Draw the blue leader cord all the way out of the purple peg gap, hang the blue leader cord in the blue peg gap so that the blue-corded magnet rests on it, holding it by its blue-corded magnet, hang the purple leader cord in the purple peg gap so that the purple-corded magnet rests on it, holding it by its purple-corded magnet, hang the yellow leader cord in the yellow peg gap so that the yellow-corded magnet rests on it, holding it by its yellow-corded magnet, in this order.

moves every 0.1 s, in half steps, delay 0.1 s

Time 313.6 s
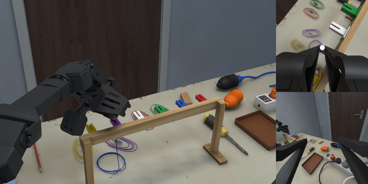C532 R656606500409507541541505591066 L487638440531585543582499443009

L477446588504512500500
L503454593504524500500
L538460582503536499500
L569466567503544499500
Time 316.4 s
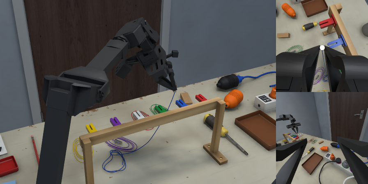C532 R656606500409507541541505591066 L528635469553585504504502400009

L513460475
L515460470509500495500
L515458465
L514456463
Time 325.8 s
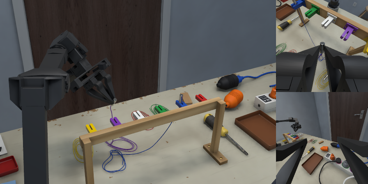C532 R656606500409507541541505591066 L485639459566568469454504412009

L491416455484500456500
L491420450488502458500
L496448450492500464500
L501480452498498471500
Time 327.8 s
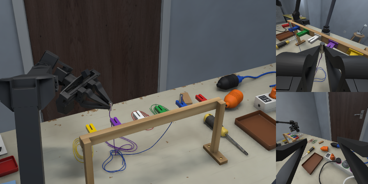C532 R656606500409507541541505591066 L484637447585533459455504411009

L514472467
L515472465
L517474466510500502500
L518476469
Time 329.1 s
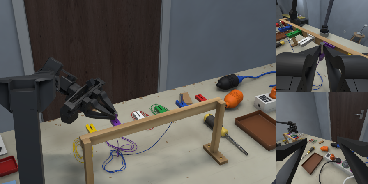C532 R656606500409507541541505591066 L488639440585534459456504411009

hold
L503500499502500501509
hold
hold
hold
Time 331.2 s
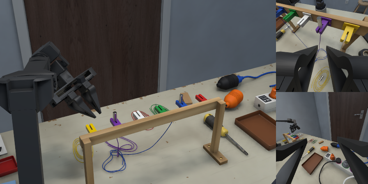C532 R656606500409507541541505591066 L475644448566568468441520422018

L481512514547516532500
L481510514547516532500
L480510515547514533500
L480510515547514533500
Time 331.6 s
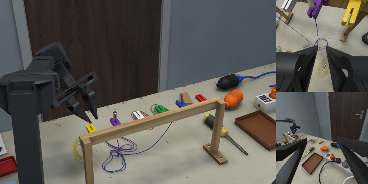C532 R656606500409507541541505591066 L471650451551583478431525432018

L479510517547514532500
L479510517547514532500
L481508518547514532500
L481508518547514532500
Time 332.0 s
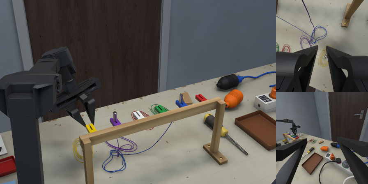C532 R656606500409507541541505591066 L468656453535593493422525442018

L480508520547516532500
L480508520547516532500
L480506522547514532500
L482506521546514531500
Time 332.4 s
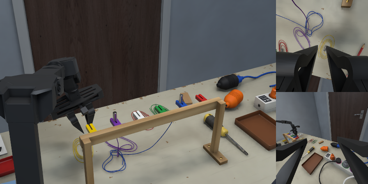C532 R656606500409507541541505591066 L465662456520598510414522453018

L484506521544512530500
L488520519539512526500
L493532517530510522500
L497534516523510517500
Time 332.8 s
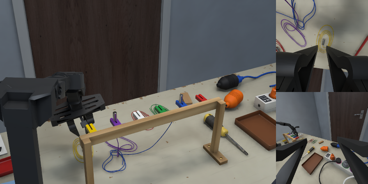C532 R656606500409507541541505591066 L462668459505596528409516463018

L501528513517506512500
L500522509
hold
hold
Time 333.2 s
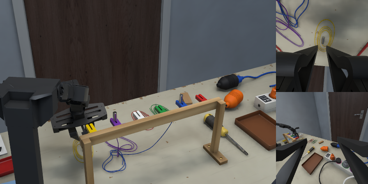C532 R656606500409507541541505591066 L461673460499593537406512467018

L501500503502502501500
hold
hold
L498512506
L493526510502502501500
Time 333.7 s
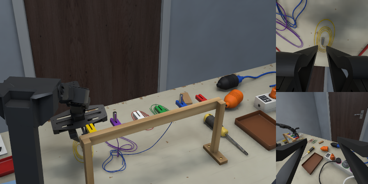C532 R656606500409507541541505591066 L461674461499593537406512468018

L491540516
L490546518502502501500
L492540523504500502500
L493528525504500500500
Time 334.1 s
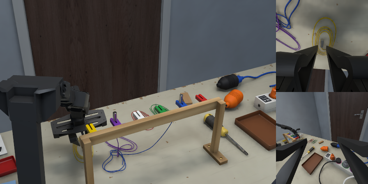C532 R656606500409507541541505591066 L460679463499593538406512469018

L496520524
L497510523
L498504521
L498500519
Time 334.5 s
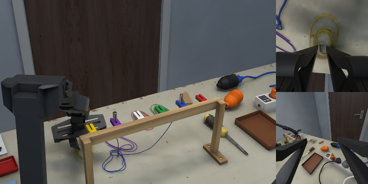C532 R656606500409507541541505591066 L460684464499593537406511469018

hold
L498494514
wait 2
L499494513504498500490
hold
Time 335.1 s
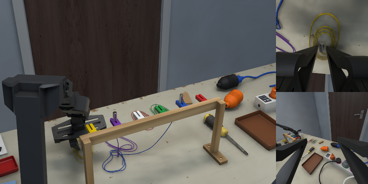C532 R656606500409507541541505591066 L460685465499593538406512469018

hold
L500494511504500500500
L500494511504500500497
L500494511504500500497
L500494509504500500497
L500494509
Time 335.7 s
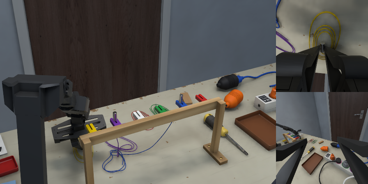C532 R656606500409507541541505591066 L460685465499592539406512468009

hold
L502476501
L506446492505500498500
L512414483503496493500
L518384479497494486500
L520378478491490476500
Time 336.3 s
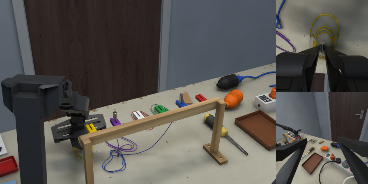C532 R656606500409507541541505591066 L460683464499593537406512468009

L521388483484488471500
L516406483479484467500
L513426484475482467500
L512436483471480466500
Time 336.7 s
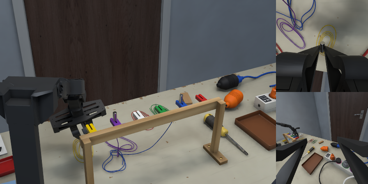C532 R656606500409507541541505591066 L463671459509596526410520460009

L511444485469480467500
L511448485467480466500
L511450485467482466500
L510446487467482466500
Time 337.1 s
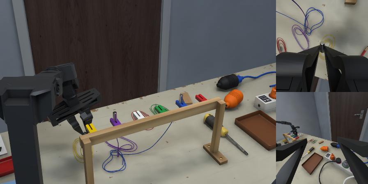C532 R656606500409507541541505591066 L465664455524596510419526447009

L507440488468482464500
L506438487468482464500
L505436489468482464500
L502436490468482464500
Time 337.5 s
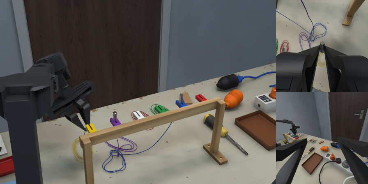C532 R656606500409507541541505591066 L466657452541591496430529435009

L501434492466482463500
L501434492466482463500
L500432491466482463500
L500432491468482464500
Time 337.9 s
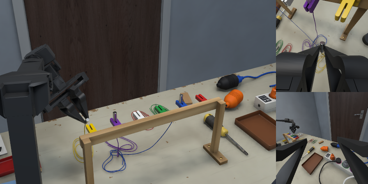C532 R656606500409507541541505591066 L467649450558580484442527423009

L498430490468482464500
L498430490468482464500
L500432491468482464500
L499432487468482464500
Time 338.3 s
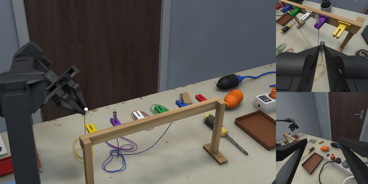C532 R656606500409507541541505591066 L467640447573564476455520413009

L501428478469482465500
L503446473473482466500
L508482471476484470500
L510514472484488478500
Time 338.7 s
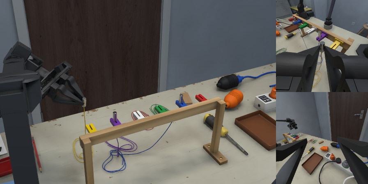C532 R656606500409507541541505591066 L467631445586545474467510406009

L510530478490492487500
L506530485496496494500
L503520493
hold
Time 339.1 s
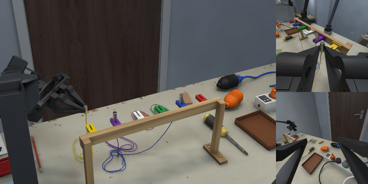C532 R656606500409507541541505591066 L468635441591534475472505404009

hold
hold
hold
L504490491504498502500
L508484482508498501500
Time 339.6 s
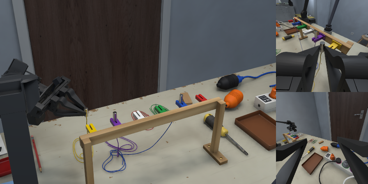C532 R656606500409507541541505591066 L469637441591534475472505404009

L511484474
L514480469511500505500
L514480467
L517482466
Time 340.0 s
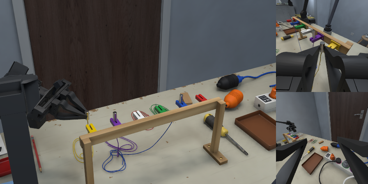C532 R656606500409507541541505591066 L470638438591533475472504404009

L518482469
L516486472
L513498480504500500500
L509510489500500500500
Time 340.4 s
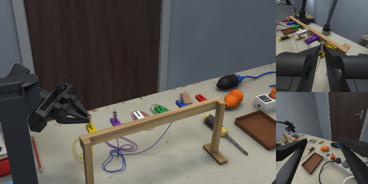C532 R656606500409507541541505591066 L472638434591534475472504404009

L507512494
L503508497500500500500
L503506499
hold
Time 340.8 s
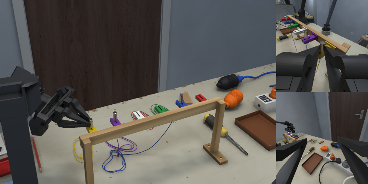C532 R656606500409507541541505591066 L472640433591534475472504404009

hold
L503504499500500500509
hold
hold
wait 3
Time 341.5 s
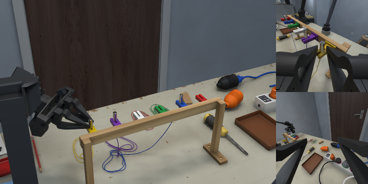C532 R656606500409507541541505591066 L472640433591534475472504404018

L496492505
L484476511503500499500
L466456518
L447436523503498497500
L440418522505498498500
L444398517507498499500
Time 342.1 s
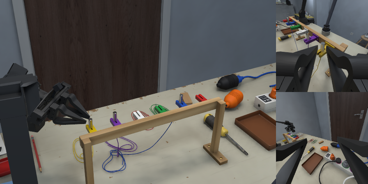C532 R656606500409507541541505591066 L469636435591534475472504404018

L458390510509500500500
L474390504511500500500
L486400498513502501500
L492414492
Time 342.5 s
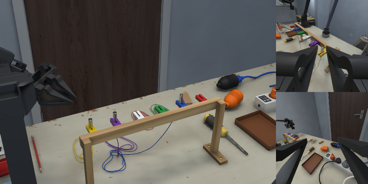C532 R656606500409507541541505591066 L462623437591533476473504404018

L498430490
L500448489
R500494500
L502468490
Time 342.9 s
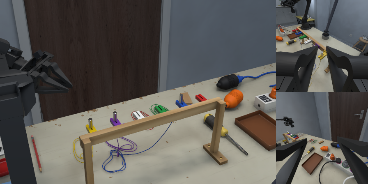C532 R656606500409507541541505591066 L460616437591533476472505404018

hold
hold
hold
hold
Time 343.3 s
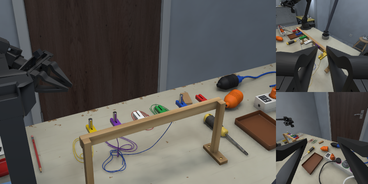C532 R656606500409507541541505591066 L460616437591533476472505404018

hold
hold
hold
hold
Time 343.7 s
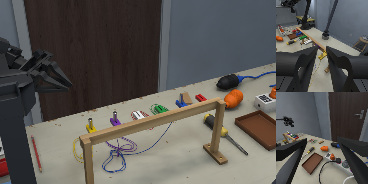C532 R656606500409507541541505591066 L460616437591533476472505404018

done
